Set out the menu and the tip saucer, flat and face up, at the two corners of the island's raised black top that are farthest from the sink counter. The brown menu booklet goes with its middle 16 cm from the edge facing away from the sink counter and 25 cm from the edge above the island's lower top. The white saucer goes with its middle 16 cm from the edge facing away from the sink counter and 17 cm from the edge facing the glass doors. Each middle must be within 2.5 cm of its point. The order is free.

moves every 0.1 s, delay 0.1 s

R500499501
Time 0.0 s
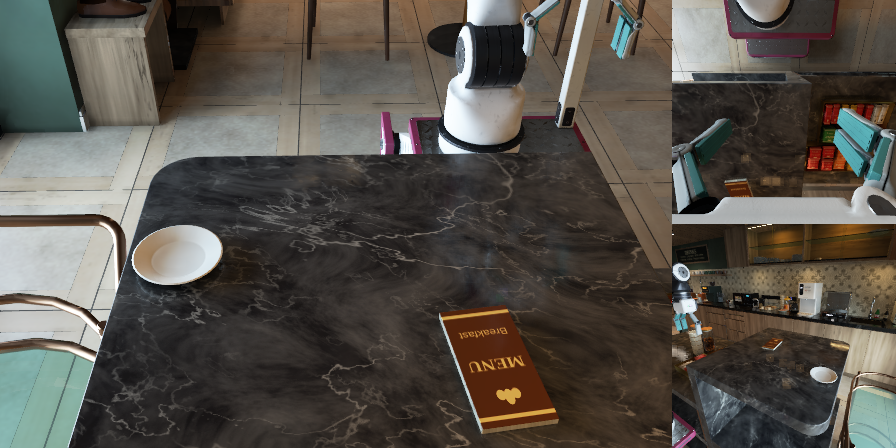C539 R586614488500600500600500501120e571549574

R498500496
R494502488
R490506476500499500500
R486509466500498500500
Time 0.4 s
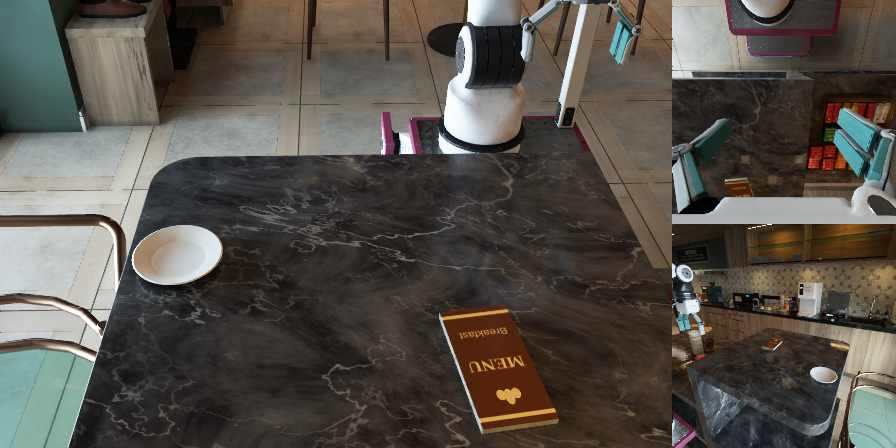C539 R584615484500600500600500501120e571549572

R483511459500498500500
R481512457499498500500
R481512455499498500500
R481512455499498500500
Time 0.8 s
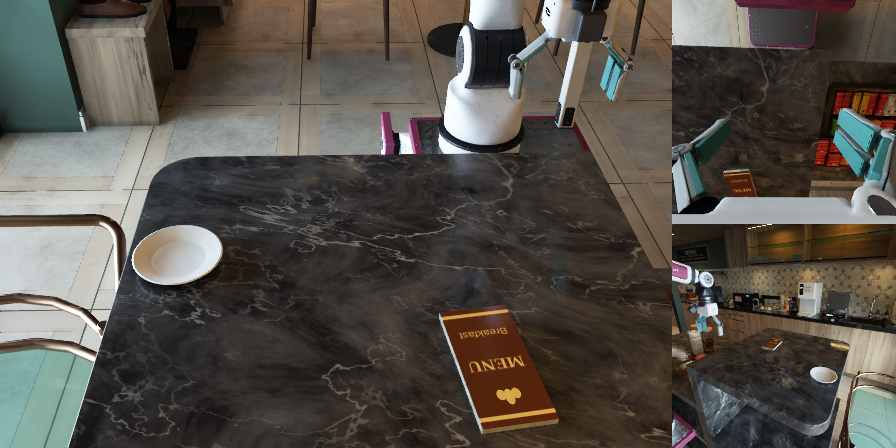C539 R577621466500600500600500504120e572547555

R481513454499498500500
R481512456499498500500
R481512454499498500500
R481512455499498500500
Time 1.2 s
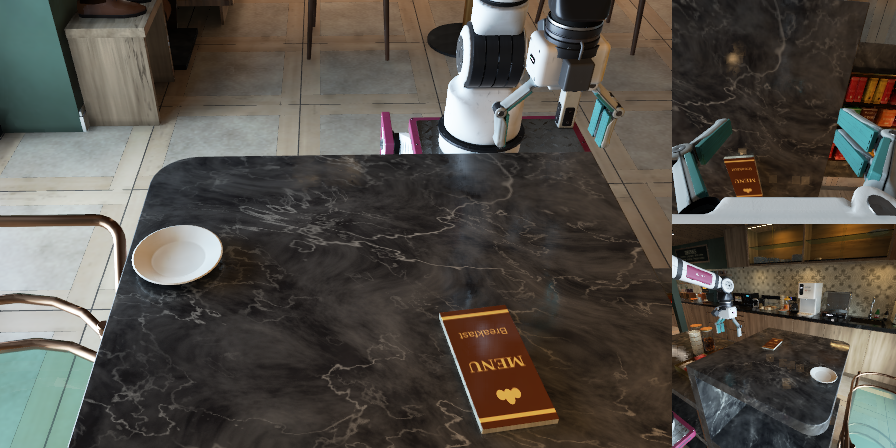C539 R568627446500600501600500507120e572548534

R481512455499498500500
R481512455499498500500
R481512455499498500500
R481512455499498500500
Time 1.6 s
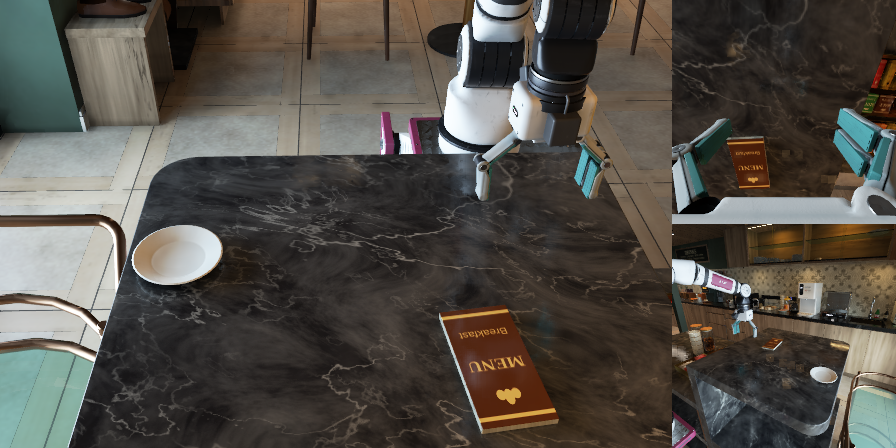C539 R560633426500600501599500510120e570554514

R481512455499498500500
R482512456498498500500
R483512456499498500500
R483510459499498500500
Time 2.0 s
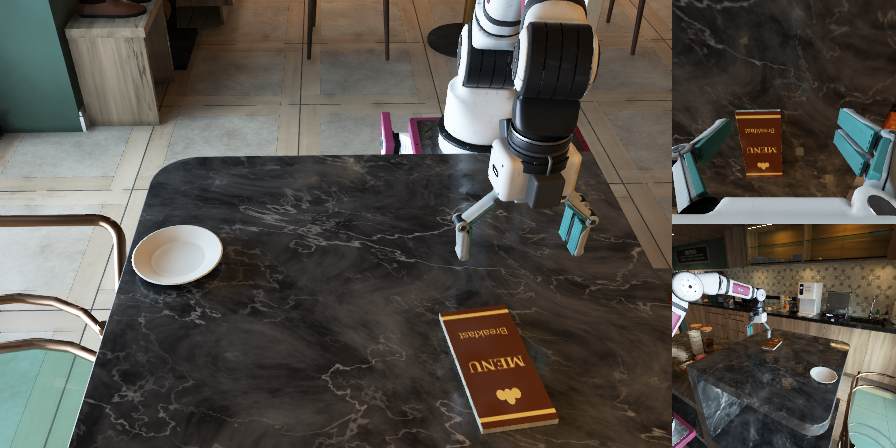C539 R552639406500600501599499514120e566565494

R486508466
R490506476499499501500
R494503487
R497500494
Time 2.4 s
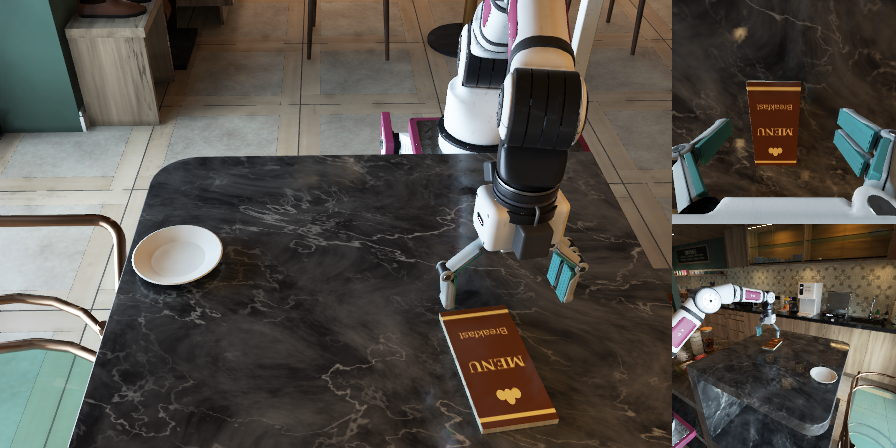C539 R546643393500600501599500516120e562578480

R499498499499500500500
hold
hold
hold
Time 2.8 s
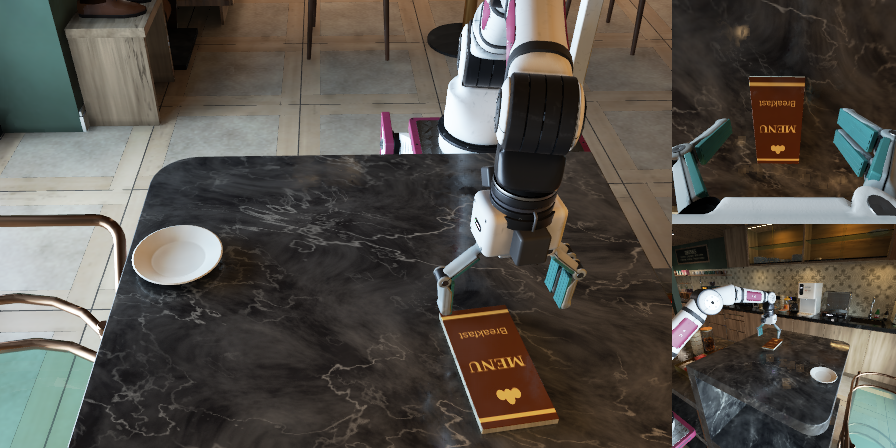C539 R546643392500600500599500516120e562580478

hold
R501497502
R501496502
hold
hold
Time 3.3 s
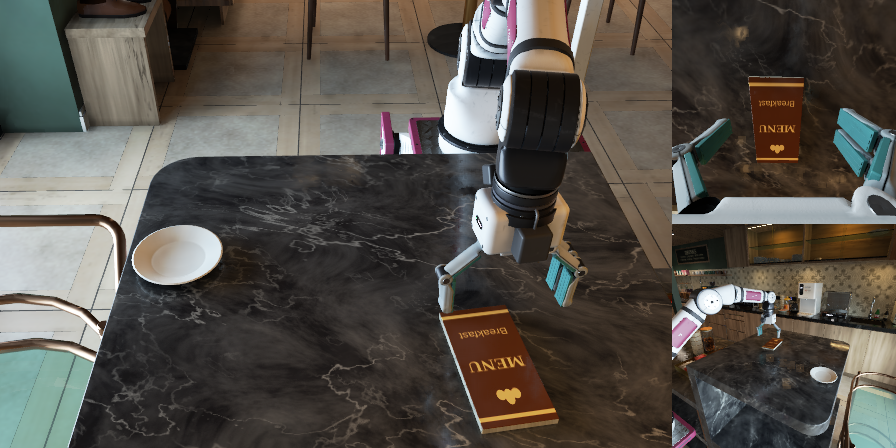C539 R546642392500600500599500516120e562579479

hold
R499503495
R498508487
R498514481
R498517479500501500486
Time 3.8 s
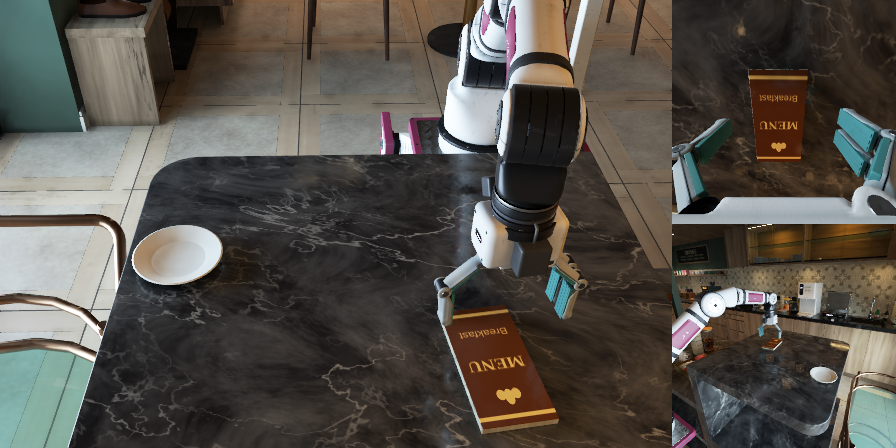C539 R546645388500600500599500516120e561583476

R498519484
R499518491
R500515497
R500513499
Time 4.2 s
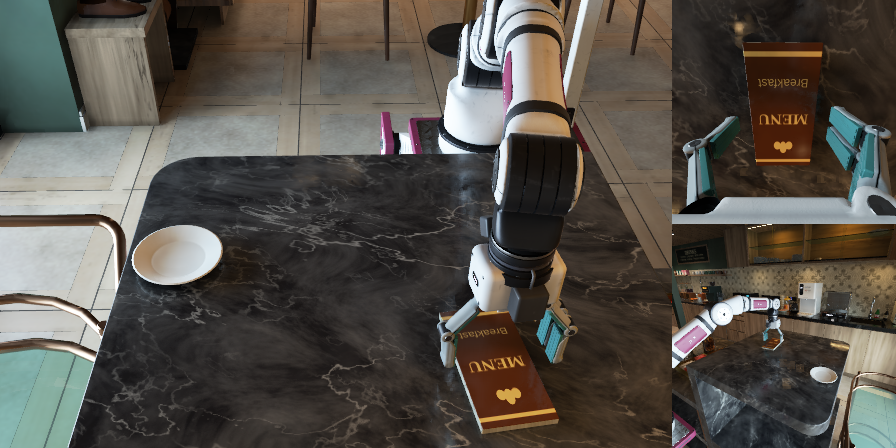C539 R545654382500600501599500515106e560593468

R500507501
hold
hold
R500498501500500500476
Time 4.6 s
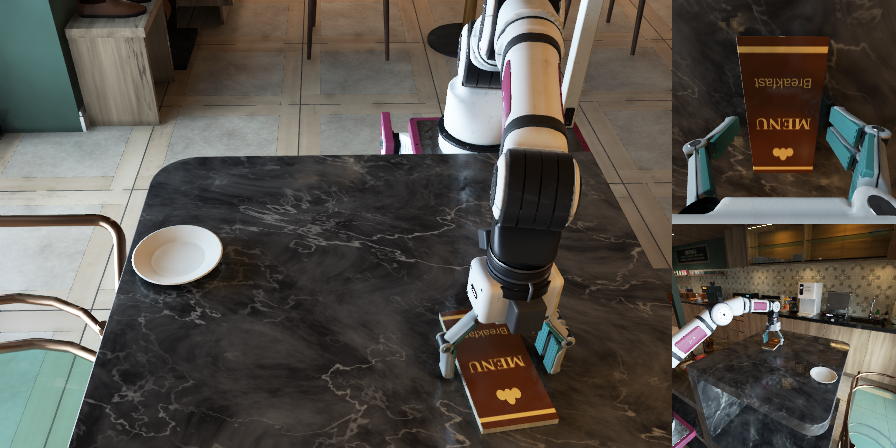C539 R545657382500600500599500515106e560594468

hold
hold
hold
R500497501
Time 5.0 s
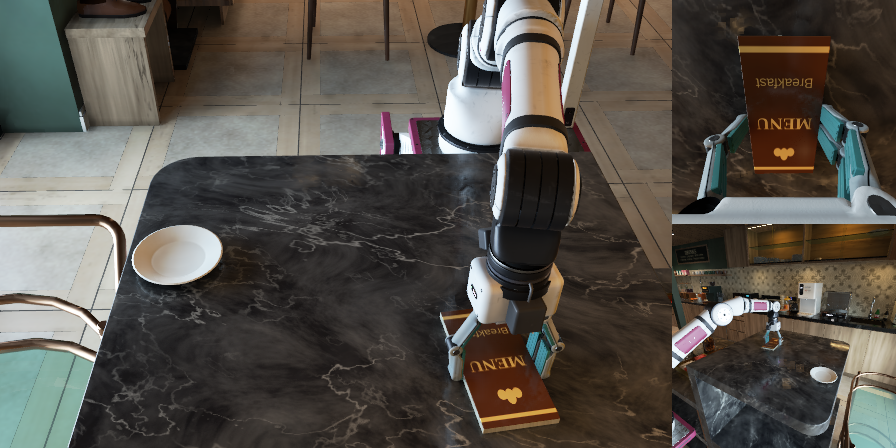C539 R545657382500600500599500515085e560594468

R500492501
R500486502499500500497
R500481506
R500479509
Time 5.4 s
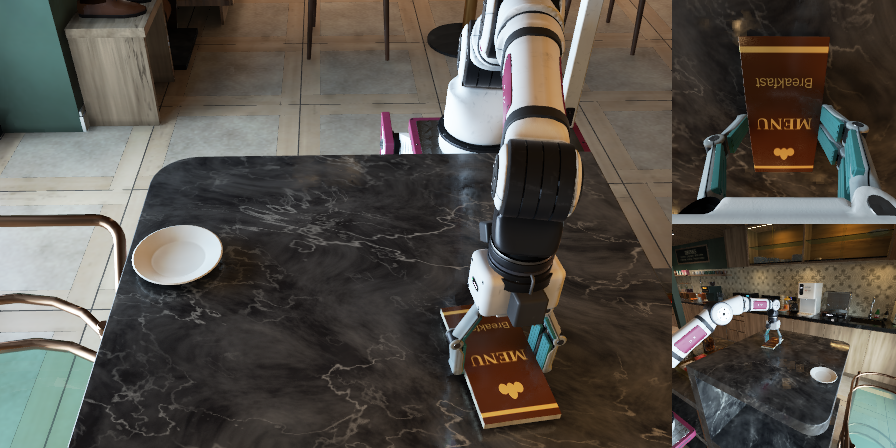C539 R545653382500600500599500515085e560593468

R499482509
R499487508
R500492505
hold
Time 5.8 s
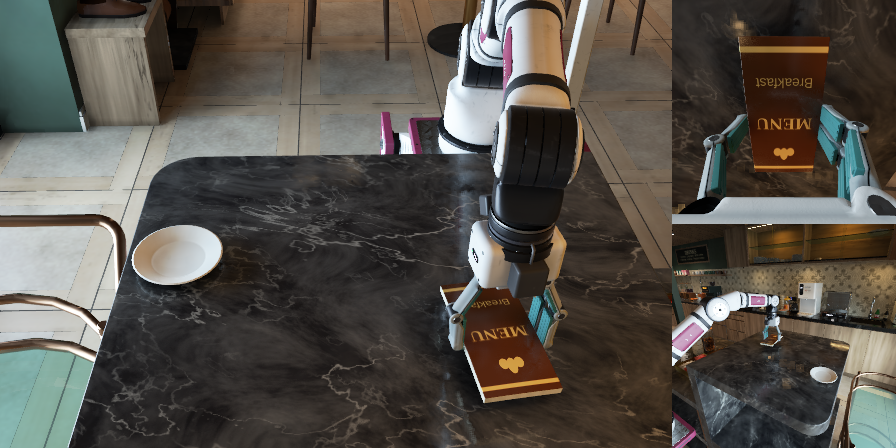C539 R545647385500600499599500515085e561588472

hold
hold
R500498511
R500498523
R499496536
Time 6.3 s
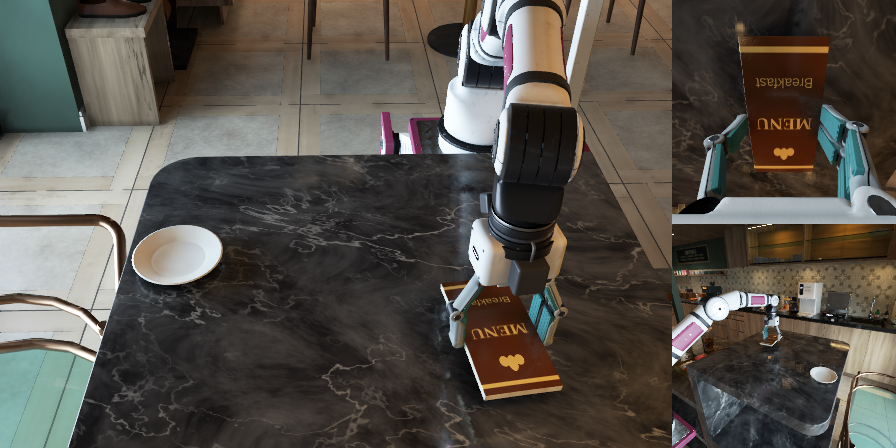C539 R545648387500600500599500515085e561586474

R499497546
R499497553
R499498554
R498498555
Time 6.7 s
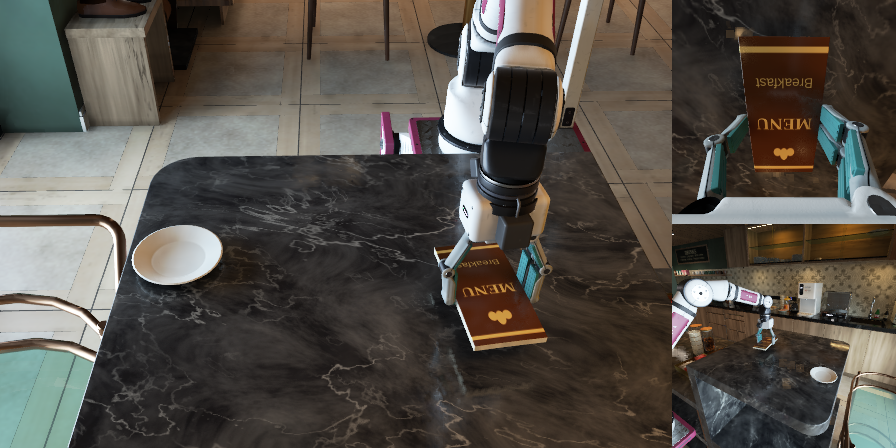C539 R545647402500600499599500515085e562569490

R498497556
R499497555
R499498554
R499498552
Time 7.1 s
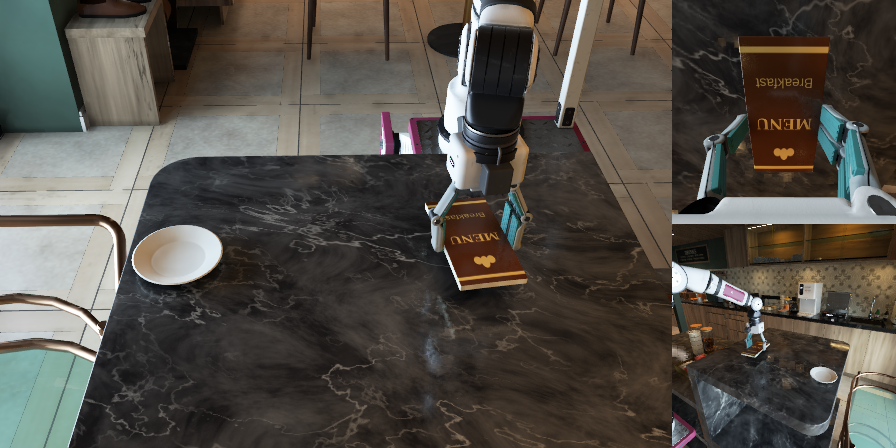C539 R544647426500600499599500515085e564556509

R499498549
R499501540
R499506528
R499513515
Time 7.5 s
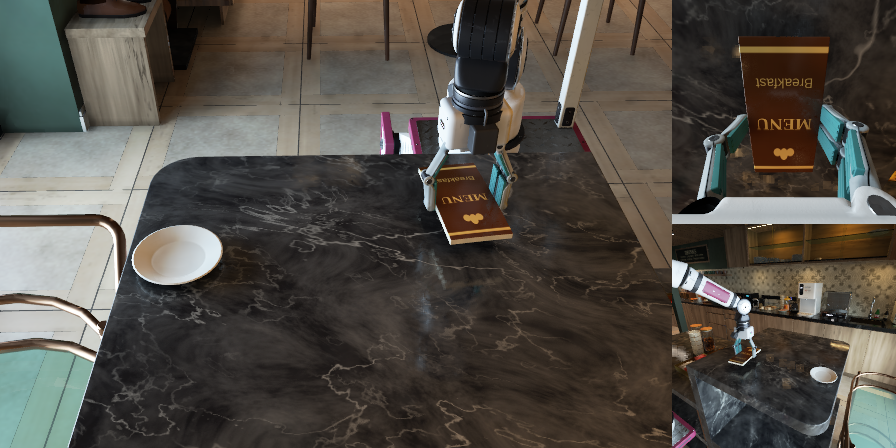C539 R544648449500600499599500515085e566550526

R499518507
R500516502
R500511501500500500535
R500504500
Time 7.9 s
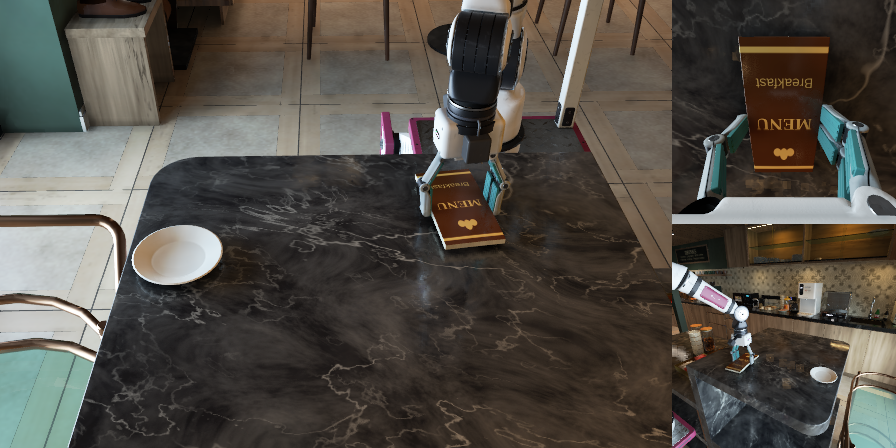C539 R544656453500600500599500515085e566550526

hold
R500498501
hold
hold
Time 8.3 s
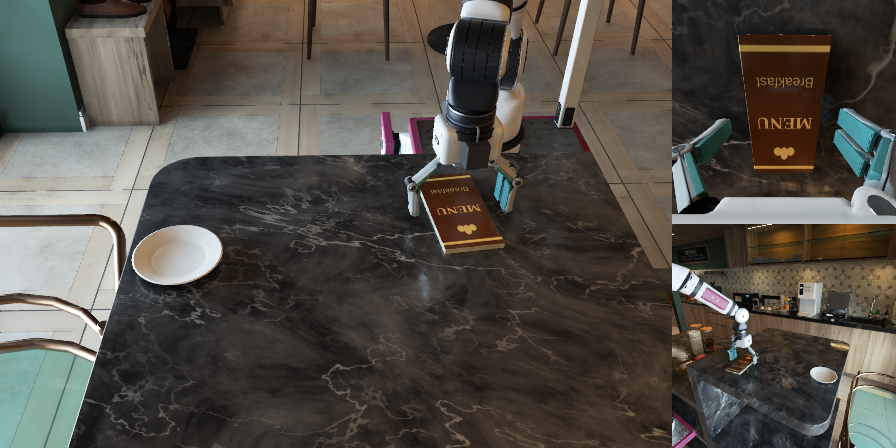C539 R544657453500600500599500515120e566551525

hold
R500489501
R499480501
R493477500
R485481498
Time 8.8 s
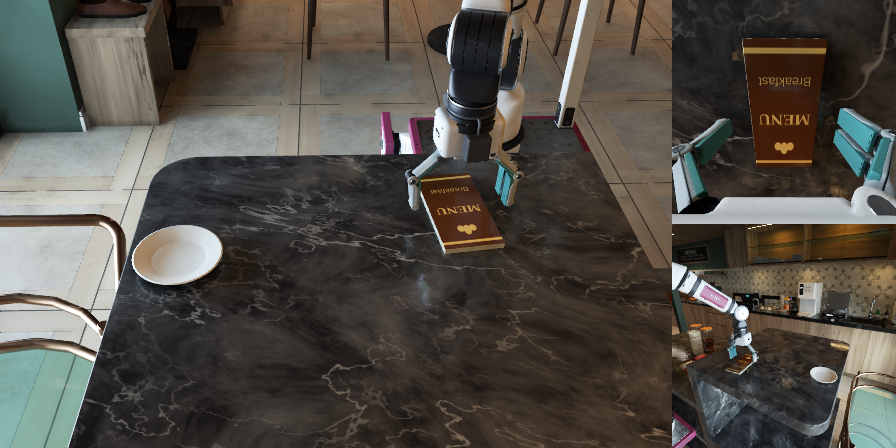C539 R544653453500600500599500515120e566550527

R472488497500501500500
R460494497500502500500
R453497496500502500500
R450498496500502500500
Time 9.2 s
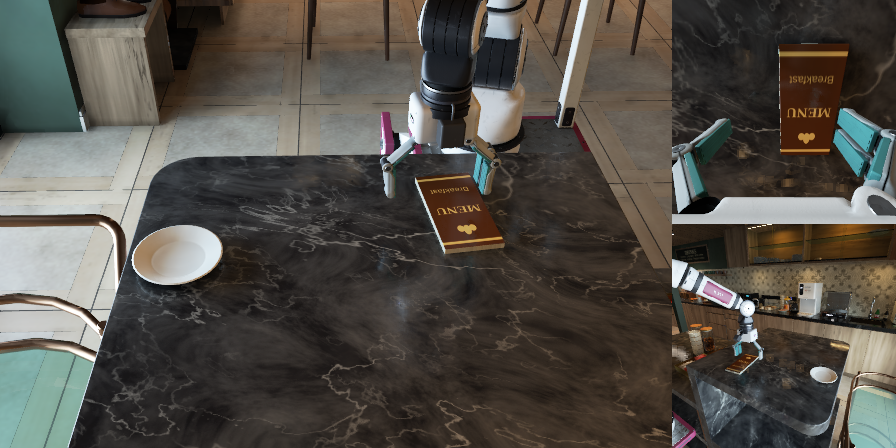C539 R535648452500600500599500514120e564551525

R450499495500502500500
R448498495500502501500
R448498495500502501500
R448498496499502501500
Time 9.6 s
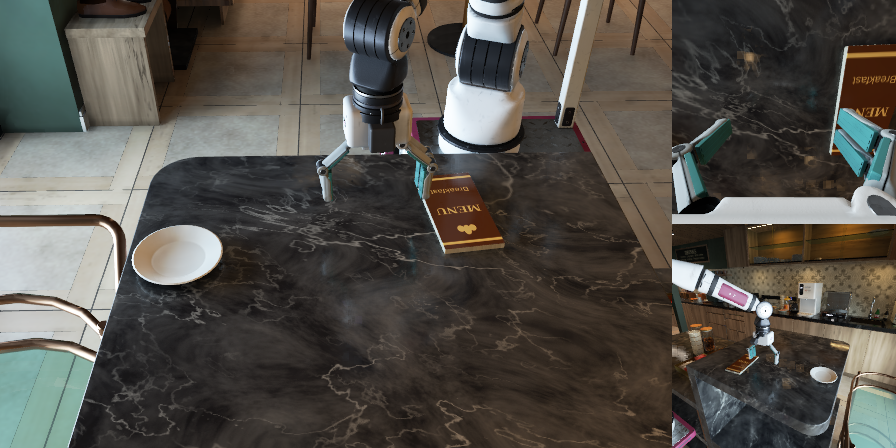C539 R510648449500600500599500511120e556554517

R448498496499502500500
R448498495500502500500
R450498495500502501500
R449498496500503501500
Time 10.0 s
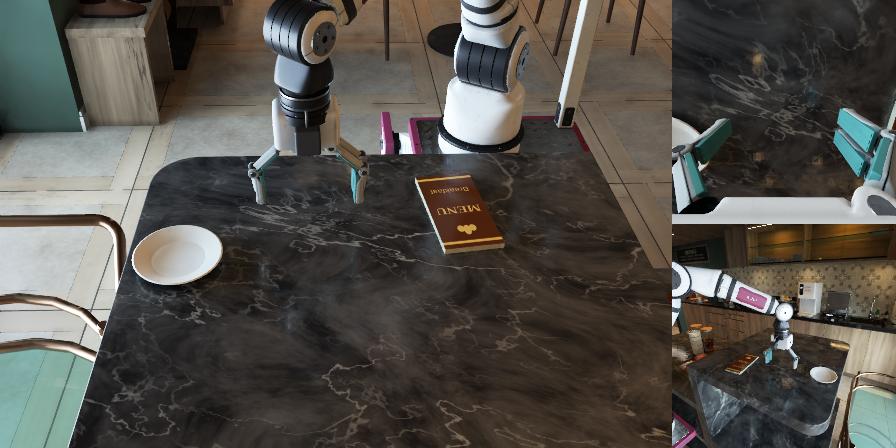C539 R488648447501600500600499508120e544561508

R448498496
R448498495499502500500
R452498495499502501500
R455498496499502501500
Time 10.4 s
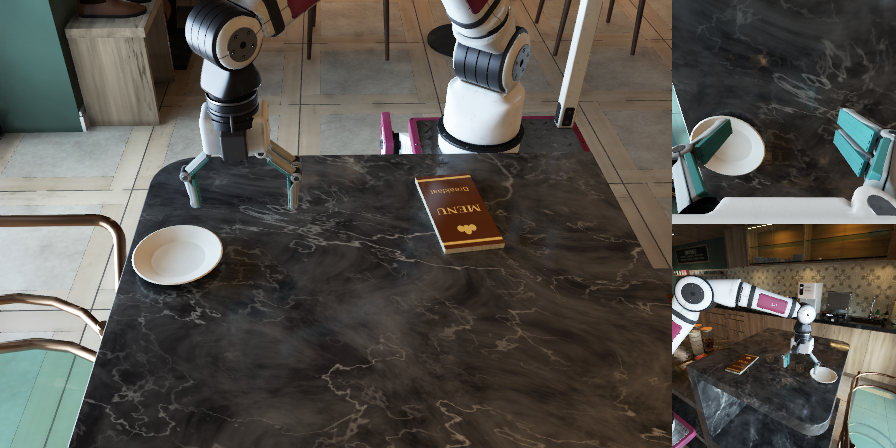C539 R465647445501600500600499504120e531571501

R466498497
R476498499500501501500
R489498499
R497498500
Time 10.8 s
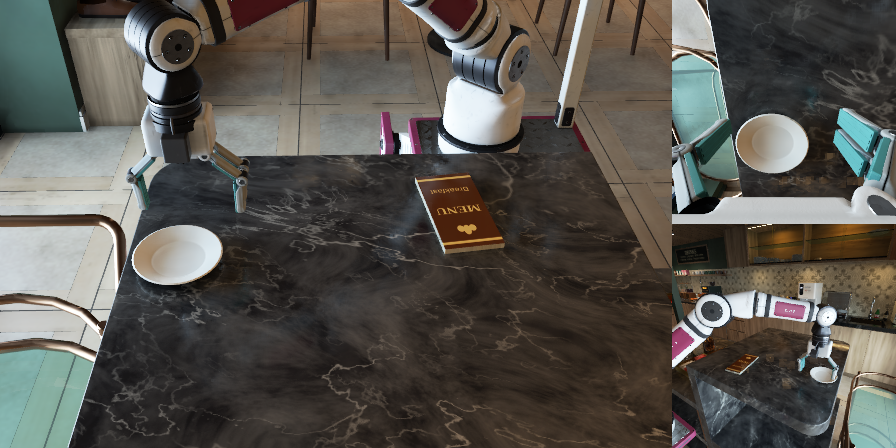C539 R450647444500600500600500502120e519582497

R500497501
hold
hold
R501498501
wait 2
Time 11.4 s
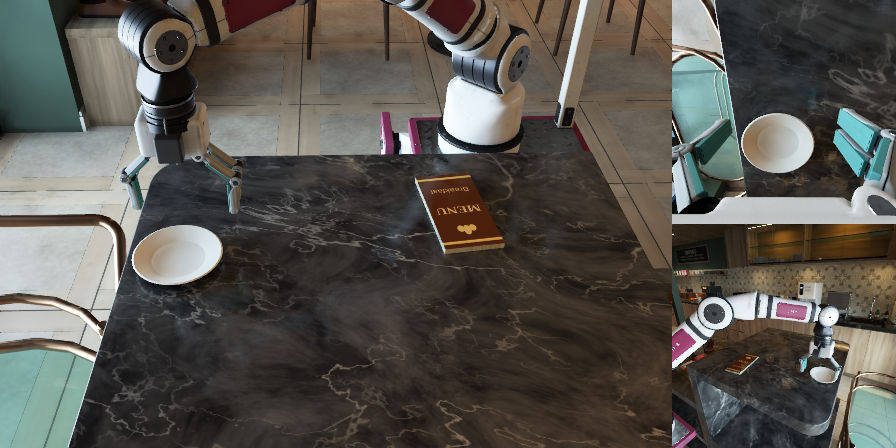C539 R449647444500600500600500502120e518583497

R499506499
R497514497
R496519495
R496519494
R498514492
